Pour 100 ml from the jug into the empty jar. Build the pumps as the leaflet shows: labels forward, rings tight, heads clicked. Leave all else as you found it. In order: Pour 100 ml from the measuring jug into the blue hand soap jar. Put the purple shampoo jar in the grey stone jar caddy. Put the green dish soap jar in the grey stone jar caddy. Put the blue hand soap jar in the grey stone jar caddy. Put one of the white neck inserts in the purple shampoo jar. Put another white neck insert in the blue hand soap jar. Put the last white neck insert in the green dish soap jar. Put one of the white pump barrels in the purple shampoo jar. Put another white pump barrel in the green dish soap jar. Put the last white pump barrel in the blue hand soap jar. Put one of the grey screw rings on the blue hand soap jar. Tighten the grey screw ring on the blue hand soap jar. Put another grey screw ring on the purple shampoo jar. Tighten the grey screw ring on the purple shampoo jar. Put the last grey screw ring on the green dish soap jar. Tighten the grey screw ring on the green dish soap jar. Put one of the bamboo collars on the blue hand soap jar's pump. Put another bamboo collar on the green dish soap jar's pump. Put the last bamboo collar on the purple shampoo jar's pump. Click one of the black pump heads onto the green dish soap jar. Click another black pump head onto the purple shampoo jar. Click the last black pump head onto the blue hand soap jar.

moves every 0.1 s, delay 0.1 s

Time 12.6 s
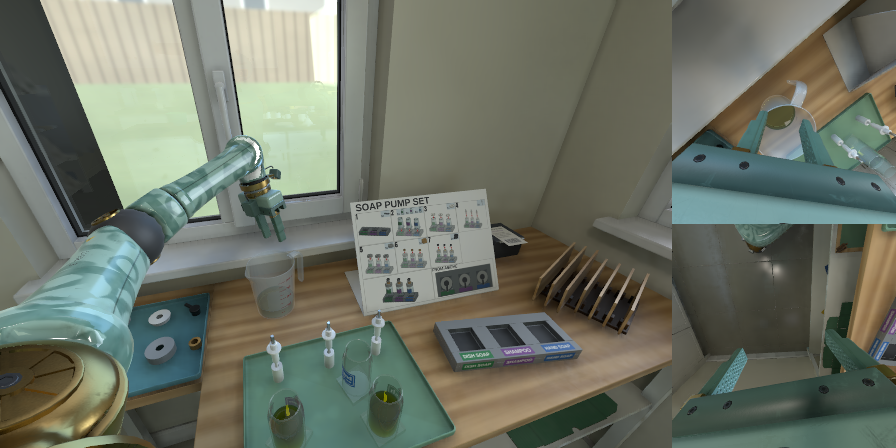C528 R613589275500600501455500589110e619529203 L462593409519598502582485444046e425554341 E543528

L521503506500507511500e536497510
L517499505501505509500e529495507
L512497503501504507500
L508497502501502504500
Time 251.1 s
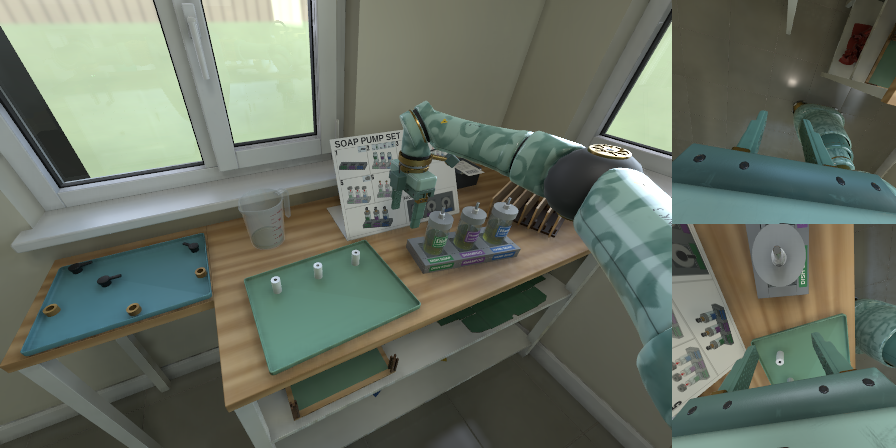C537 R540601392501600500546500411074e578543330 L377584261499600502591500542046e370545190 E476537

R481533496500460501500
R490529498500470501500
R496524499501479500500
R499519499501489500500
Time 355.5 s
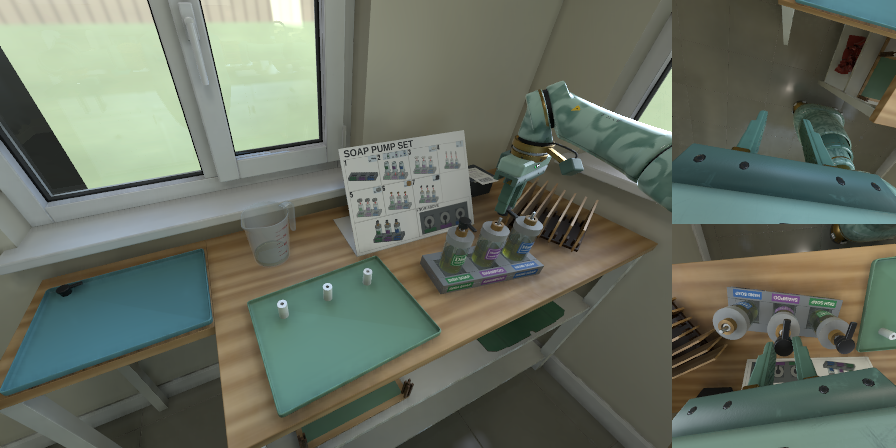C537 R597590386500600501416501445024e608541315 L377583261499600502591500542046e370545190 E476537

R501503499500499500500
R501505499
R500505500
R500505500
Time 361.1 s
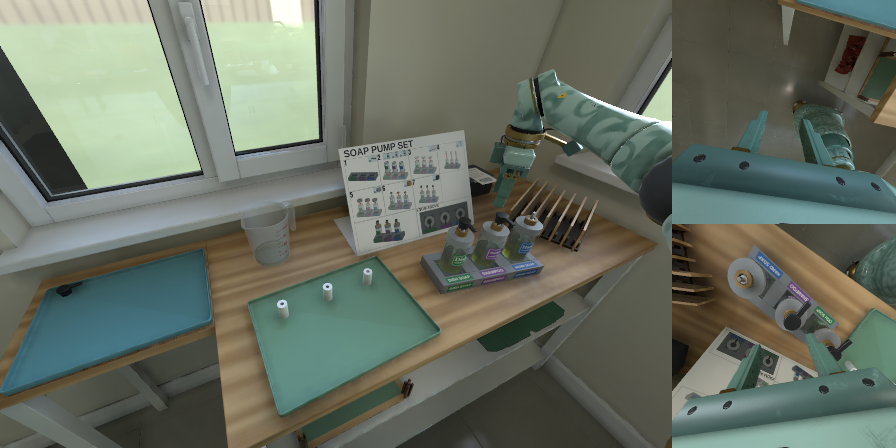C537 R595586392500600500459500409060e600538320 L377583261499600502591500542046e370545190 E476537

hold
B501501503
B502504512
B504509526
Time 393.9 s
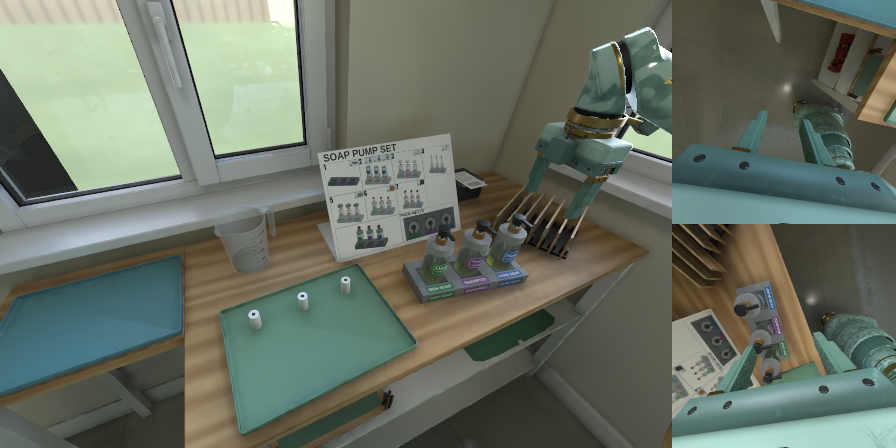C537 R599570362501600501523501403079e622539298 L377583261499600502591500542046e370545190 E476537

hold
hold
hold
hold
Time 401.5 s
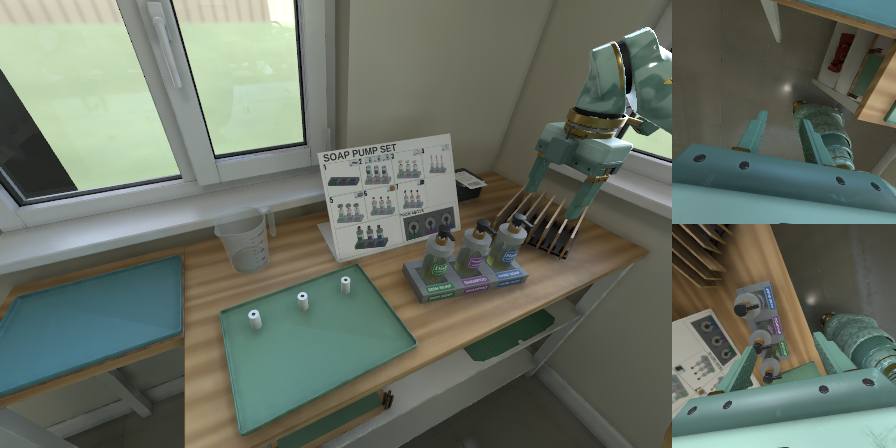C537 R599570362501600501523501403079e622539298 L377583261499600502591500542046e370545190 E476537

hold
hold
hold
hold
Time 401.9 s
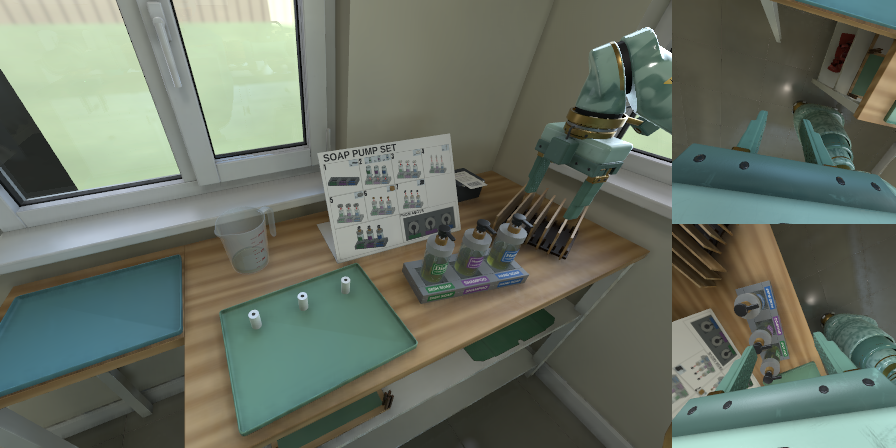C537 R599570362501600501523501403079e622539298 L377583261499600502591500542046e370545190 E476537

hold
hold
hold
hold
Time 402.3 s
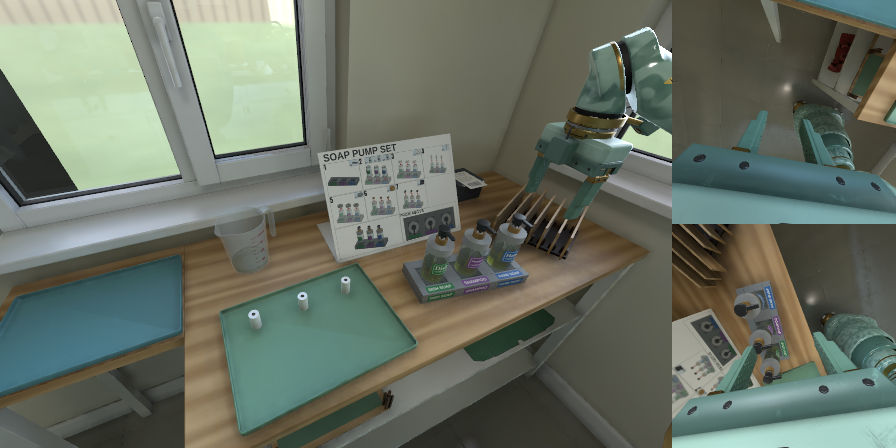C537 R599570362501600501523501403079e622539298 L377583261499600502591500542046e370545190 E476537

hold
hold
hold
hold
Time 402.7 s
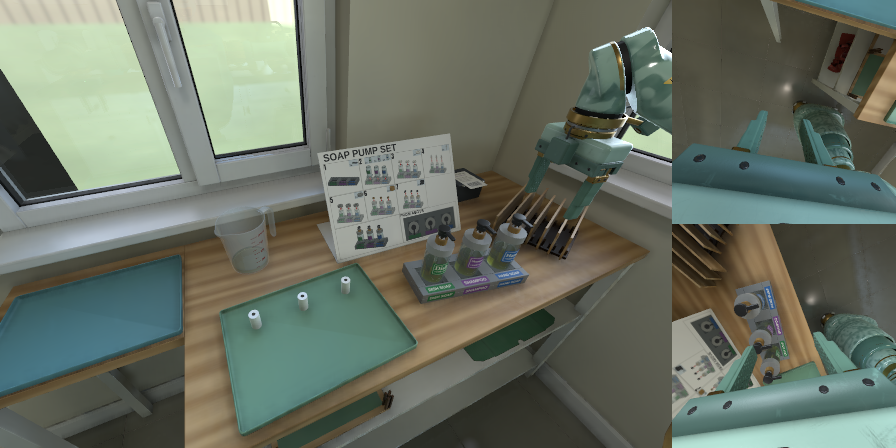C537 R599570362501600501523501403079e622539298 L377583261499600502591500542046e370545190 E476537

hold
hold
hold
hold
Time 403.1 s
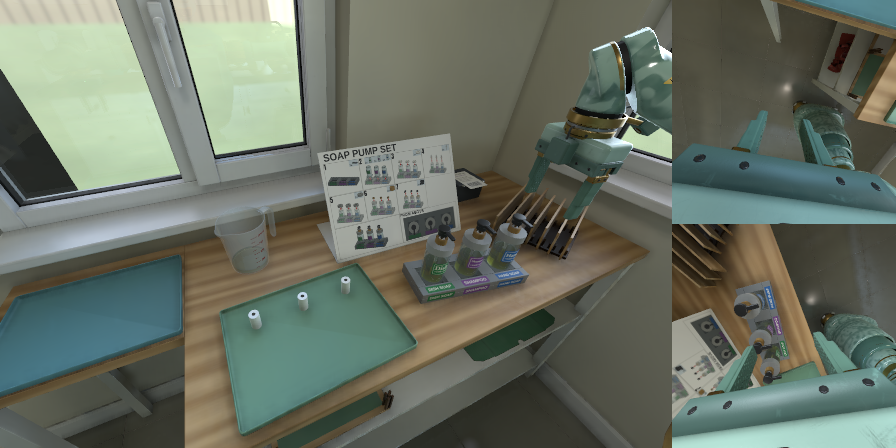C537 R599570362501600501523501403079e622539298 L377583261499600502591500542046e370545190 E476537

hold
hold
hold
hold
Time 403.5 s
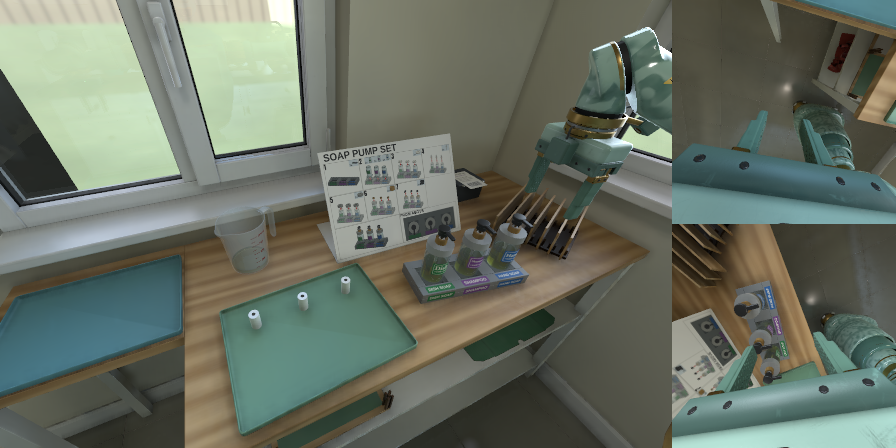C537 R599570362501600501523501403079e622539298 L377583261499600502591500542046e370545190 E476537

hold
hold
hold
hold
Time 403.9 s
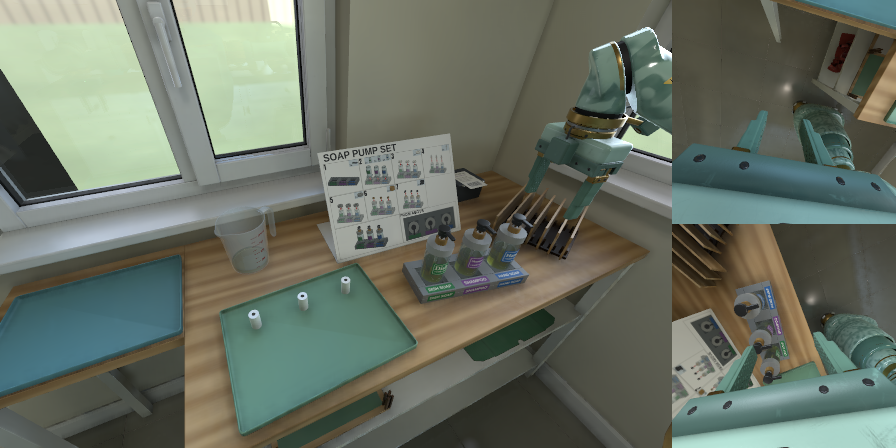C537 R599570362501600501523501403079e622539298 L377583261499600502591500542046e370545190 E476537

hold
hold
hold
hold
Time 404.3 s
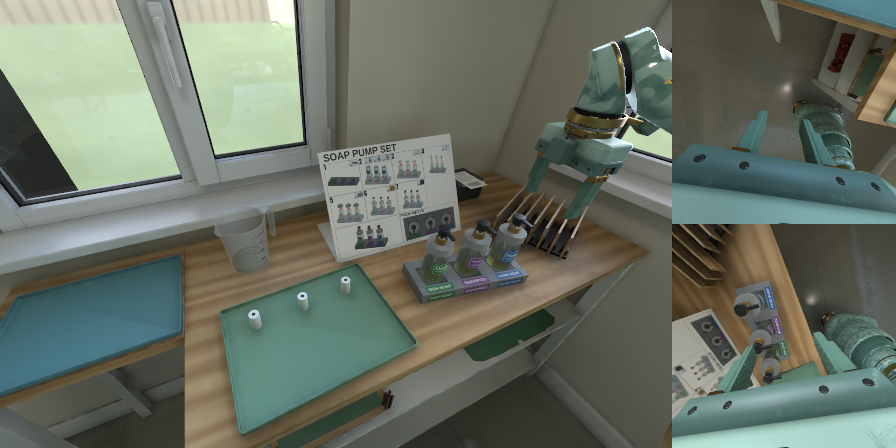C537 R599570362501600501523501403079e622539298 L377583261499600502591500542046e370545190 E476537

hold
hold
hold
hold
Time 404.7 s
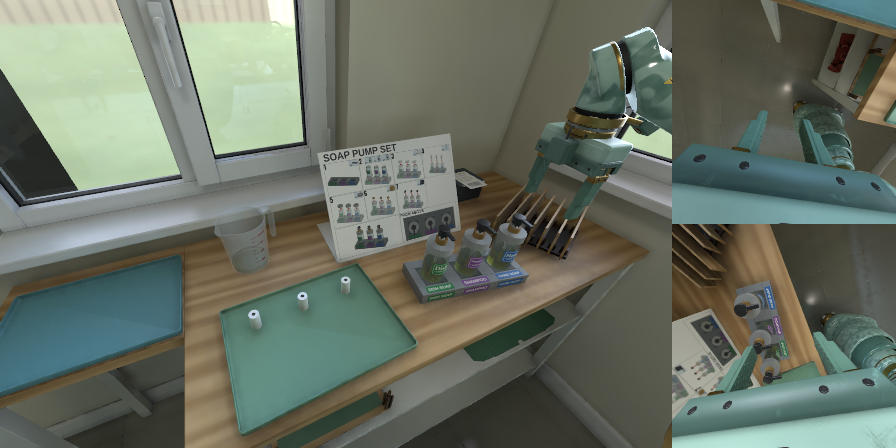C537 R599570362501600501523501403079e622539298 L377583261499600502591500542046e370545190 E476537

hold
hold
hold
hold
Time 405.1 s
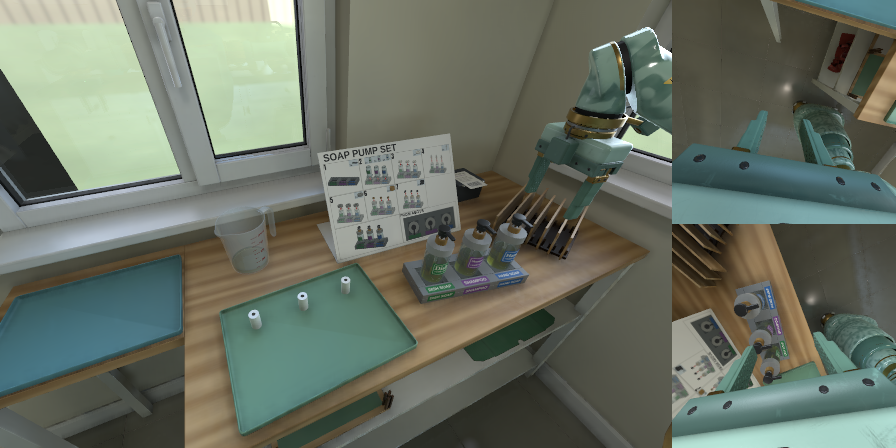C537 R599570362501600501523501403079e622539298 L377583261499600502591500542046e370545190 E476537

hold
hold
hold
hold
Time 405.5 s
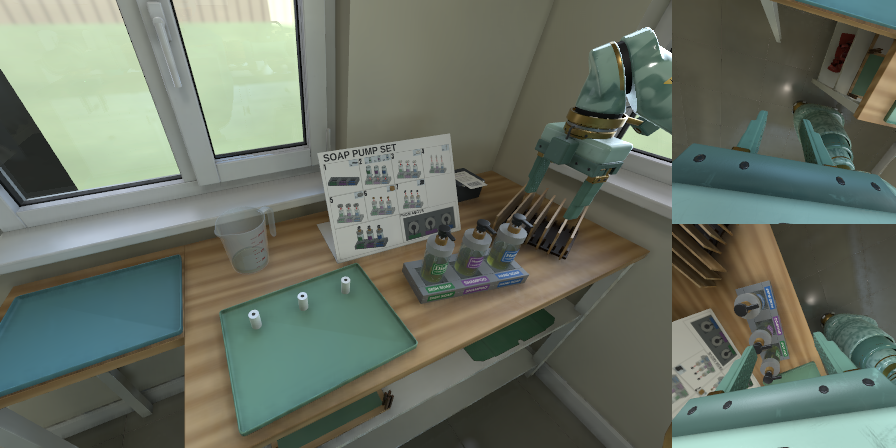C537 R599570362501600501523501403079e622539298 L377583261499600502591500542046e370545190 E476537

done
